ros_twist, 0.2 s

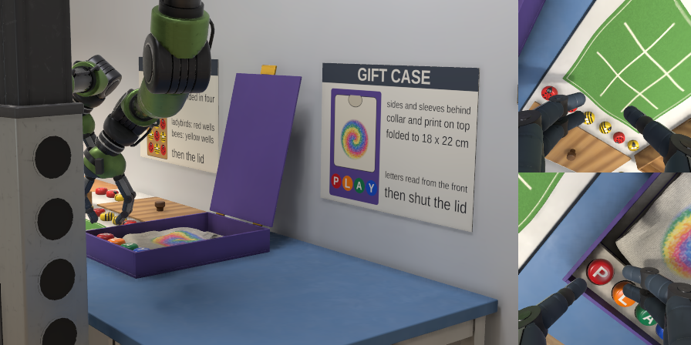R 263 236 87, 7 3 -100, 59 -80 1, 40, tips 0 -29 146, 12 28 146, -12 28 146. L 342 433 156, 11 7 -99, -40 92 2, 43, tips 0 30 145, 12 -30 147, -12 -29 147. Base. Camera -824 -1128 454, 75 64 -16, 65 -76 0

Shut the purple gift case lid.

right_twist: {linear: {x: 0.049, y: -0.036, z: 0.097}, angular: {x: -0.01, y: -0.44, z: 0.36}}
right_gripper: {position: 0.040}
right_thumb: {thumb_x: 0.000, thumb_y: 0.000, thumb_z: 0.000}
right_index: {index_x: 0.000, index_y: 0.000, index_z: 0.000}
right_middle: {middle_x: 0.000, middle_y: 0.000, middle_z: 0.000}
left_twist: {linear: {x: 0.000, y: 0.000, z: 0.000}, angular: {x: 0.00, y: 0.00, z: 0.00}}
left_gripper: {position: 0.043}
left_thumb: {thumb_x: 0.000, thumb_y: 0.000, thumb_z: 0.000}
left_index: {index_x: 0.000, index_y: 0.000, index_z: 0.000}
left_middle: {middle_x: 0.000, middle_y: 0.000, middle_z: 0.000}
cmd_vel: {linear: {x: 0.000, y: 0.000}, angular: {z: 0.00}}
